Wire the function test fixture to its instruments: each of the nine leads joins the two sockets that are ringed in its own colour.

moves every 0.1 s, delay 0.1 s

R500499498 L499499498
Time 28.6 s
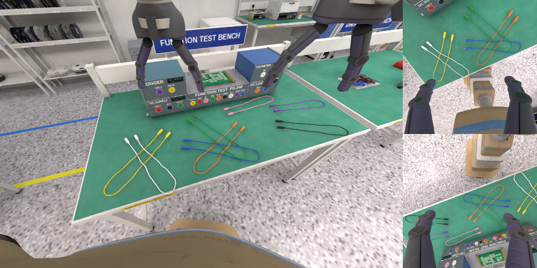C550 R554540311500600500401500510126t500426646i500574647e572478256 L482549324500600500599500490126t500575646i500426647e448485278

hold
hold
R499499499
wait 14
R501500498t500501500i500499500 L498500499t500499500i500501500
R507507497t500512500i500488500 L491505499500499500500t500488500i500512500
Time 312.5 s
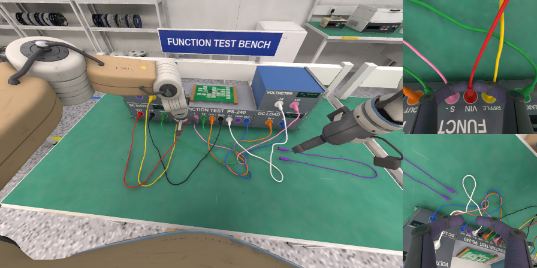C550 R570582300489596527408500462018t500482630i500517630e626516261 L483618359504589544400500508007t500512630i500489631e435535309

L500499505t500488492i500518488
L500499506t500486491i500521486
L500499507t500485490i500523483
L500499506t500483488i500526480
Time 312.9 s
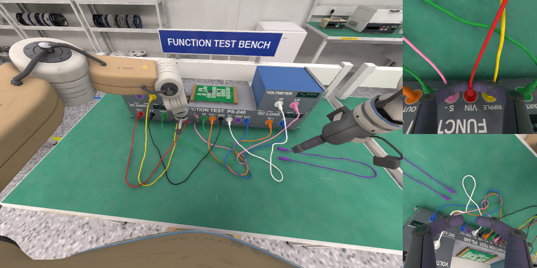C550 R570582301489596527408500462018t500482630i500517630e626516262 L484618361504590544400500508006t500512630i500489631e436535309

L500499506t500481487i500528478
L500499507t500480486i500529477
L500499508
L500499509
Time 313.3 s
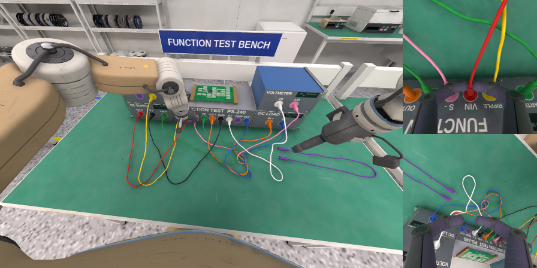C550 R570582301489596527408500462018t500482630i500517630e626516262 L484618362504590544400500508006t500512630i500490631e436535310

L500499510
L500500511
hold
L500501510
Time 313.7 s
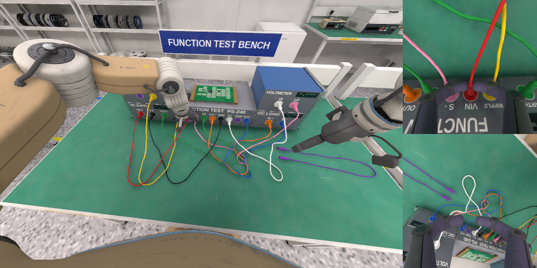C550 R570582302489596527408500462018t500482630i500517630e626517263 L484618363504590544400500509006t500513630i500490631e437536311

L500501508
L499500505
hold
hold
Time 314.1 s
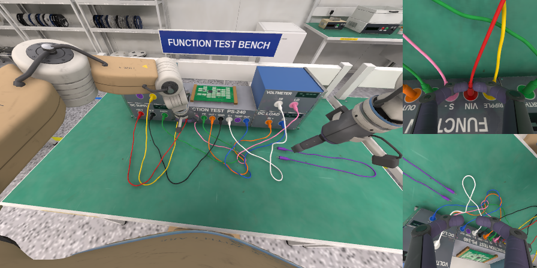C550 R570582301489596527408500462018t500482630i500517630e626517263 L484618363505590544400500510006t500512630i500490631e436536310

hold
L500500505
hold
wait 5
L499500502500499500500t500488492i500518488
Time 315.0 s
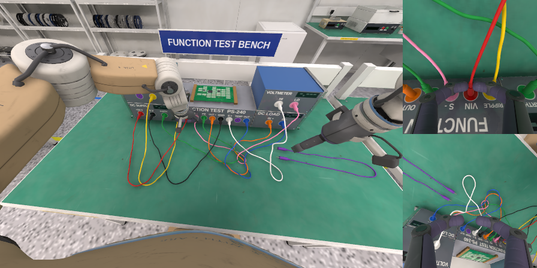C550 R570582301489596527408500462018t500482630i500517630e626516263 L484618363505590544400500510006t500512630i500490631e436536310

L498499500500500500500t500499499i500502499
L498499499t500502500i500498500
L499498499t500504500i500496500
L499495499t500507501i500492500
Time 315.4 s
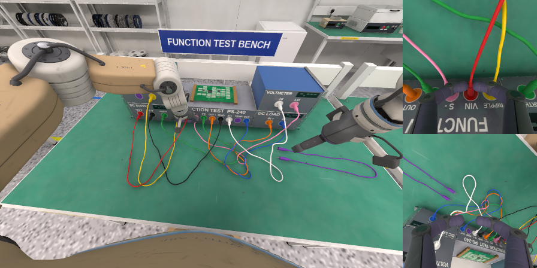C550 R570582301489596527408500462018t500482630i500517630e626516262 L483618362505590544401500510008t500513630i500489631e435535309

L498493498t500507500i500492500
L498489495500499500500t500503500
L498483491t500500499i500498499
L496473479499499501500t500498500i500501500e495481497
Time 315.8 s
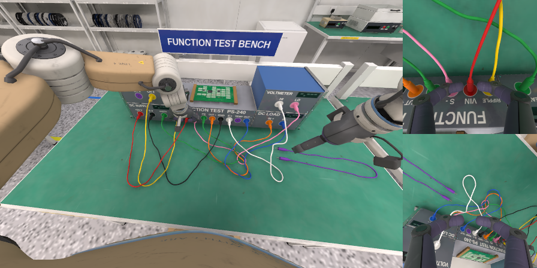C550 R570582300489596527408500462018t500482630i500517630e626516261 L483615360504590544400500509022t500520630i500481631e435534309

R500499498 L494466465498500501500i500501500e489470494
R509501499e506502493 L491465452498502501500t500499500e487460490
R518503499500498500500e512504484 L488471445497502501500e487457486
R525504499500493501500e517508476 L486477440496502501500e489458483
